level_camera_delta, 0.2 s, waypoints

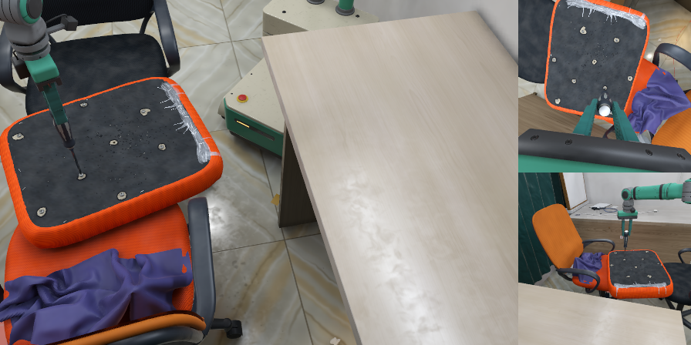R -442 820 798, -2 100 -3, 53 -1 -85, 35. Camera 1684, 1 79 61, 100 -1 0

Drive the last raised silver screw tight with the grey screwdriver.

R499504500499580497491
